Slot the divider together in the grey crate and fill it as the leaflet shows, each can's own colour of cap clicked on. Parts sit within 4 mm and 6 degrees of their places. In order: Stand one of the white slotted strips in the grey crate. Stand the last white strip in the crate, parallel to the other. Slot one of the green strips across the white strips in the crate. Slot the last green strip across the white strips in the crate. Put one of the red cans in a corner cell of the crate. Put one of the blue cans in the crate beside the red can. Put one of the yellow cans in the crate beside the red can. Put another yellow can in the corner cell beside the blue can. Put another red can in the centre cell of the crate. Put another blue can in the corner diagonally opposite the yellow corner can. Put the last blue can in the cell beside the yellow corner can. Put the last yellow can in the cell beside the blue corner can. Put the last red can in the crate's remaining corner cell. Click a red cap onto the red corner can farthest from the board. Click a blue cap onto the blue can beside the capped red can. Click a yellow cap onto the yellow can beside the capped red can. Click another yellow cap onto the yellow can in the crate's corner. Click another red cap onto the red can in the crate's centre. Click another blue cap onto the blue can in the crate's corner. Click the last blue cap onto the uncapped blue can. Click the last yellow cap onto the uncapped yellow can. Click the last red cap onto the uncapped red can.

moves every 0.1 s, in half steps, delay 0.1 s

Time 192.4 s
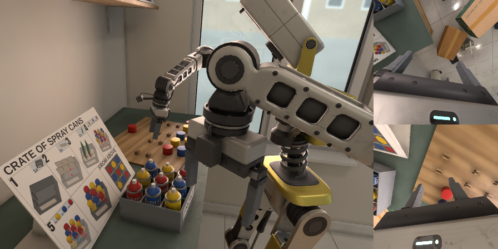C522 R472616490480598492468501595063e526540548 L520571332500600500568500427110e585542315

R445510593498510511500e528526532
R445508593498510511500e526530528
R445508593499510510500
R447508591499510510500
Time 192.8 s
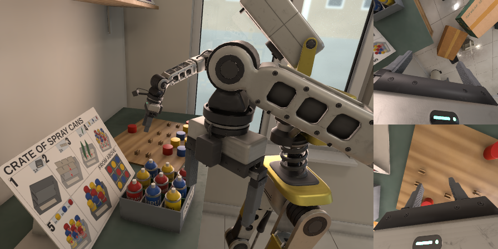C522 R458618513470595492476501597063e533546556 L520571332500600500569500427110e585542315

R447508591498510511500
R447510594498510511500
R447514594498508509500
R448518590499508507500
